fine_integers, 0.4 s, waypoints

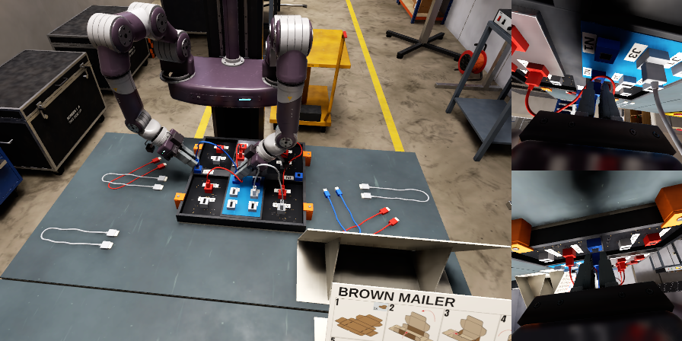R 323 -93 92, 1 71 -71, -100 1 0, 14. L 366 76 91, -1 -64 -77, 100 -2 0, 14. Base. Camera 1129 198 837, -72 -7 -69, -9 100 0
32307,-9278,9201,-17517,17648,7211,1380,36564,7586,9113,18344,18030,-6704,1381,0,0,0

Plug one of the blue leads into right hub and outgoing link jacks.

32210,-9371,8940,-17577,17706,7184,78,36552,7596,8840,18345,18034,-6670,0,-16,3,-2
